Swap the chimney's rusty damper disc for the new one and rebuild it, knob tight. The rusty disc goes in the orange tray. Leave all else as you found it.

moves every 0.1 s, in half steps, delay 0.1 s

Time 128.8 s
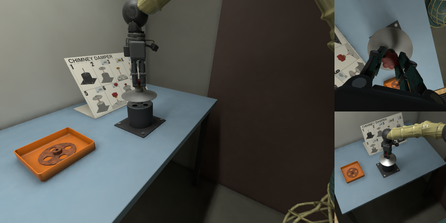C527 R469544403499600500523500403037e572424395

hold
hold
hold
R502496501500490500519
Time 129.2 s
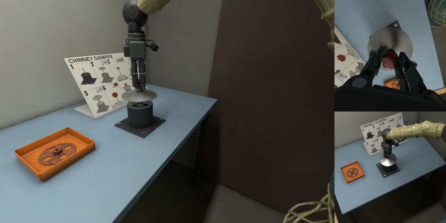C527 R469544403499600500523500403037e572424395

R501492503500474500500
R502492501500442500500
R500498500502408501500
R500504500501394498500
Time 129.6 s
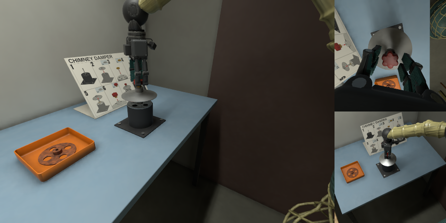C527 R469543403499600500553500415056e573425400

R500502500501392498500
R501500498500392500500e512536567
R501500498500390500500
R501500498500390500500
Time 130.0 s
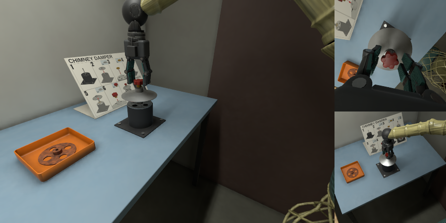C527 R469544403500600501598500481056e576433416

R500500500498392499500
R501502498498392499500
R499502497500392500500e503540547
R499500497500392500500
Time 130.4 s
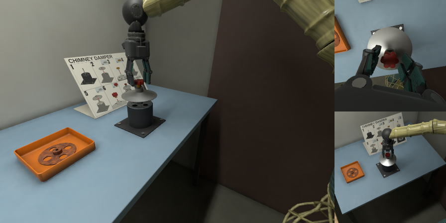C527 R469544403500600500580500560056e578443430

R501500498500390500500
R502502501500392500500
R500500500500392500500
R499500497498390499500
